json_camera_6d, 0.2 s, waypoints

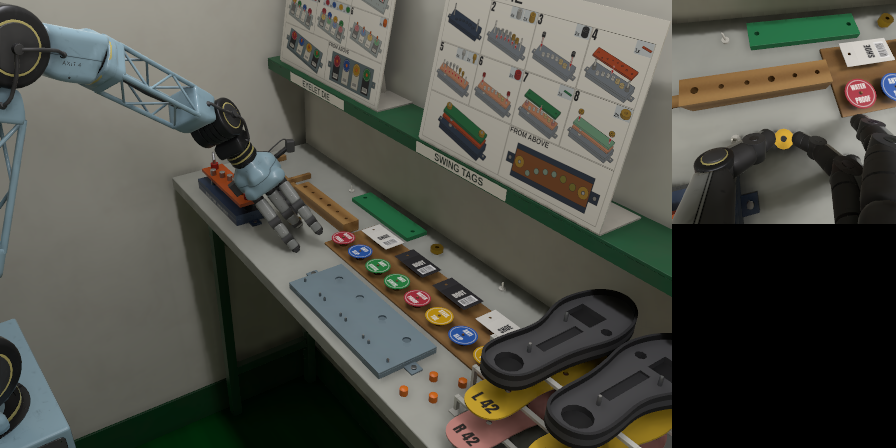R -96 -19 1523, 52 66 55, 31 45 -84, 21, tips 0 -24 176, 30 95 176, 0 21 178, -30 99 174. Base. Camera 783, -1 -86 -51
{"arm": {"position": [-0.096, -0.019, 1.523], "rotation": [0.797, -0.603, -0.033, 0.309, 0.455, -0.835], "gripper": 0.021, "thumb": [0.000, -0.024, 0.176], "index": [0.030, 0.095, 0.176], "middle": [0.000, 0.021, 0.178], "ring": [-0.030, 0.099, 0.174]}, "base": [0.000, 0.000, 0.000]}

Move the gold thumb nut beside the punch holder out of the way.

{"arm": {"position": [-0.096, -0.015, 1.526], "rotation": [0.802, -0.594, -0.053, 0.304, 0.483, -0.821], "gripper": 0.007, "thumb": [0.000, -0.022, 0.176], "index": [0.030, 0.095, 0.176], "middle": [0.000, 0.018, 0.177], "ring": [-0.030, 0.098, 0.174]}, "base": [0.000, 0.000, 0.000]}
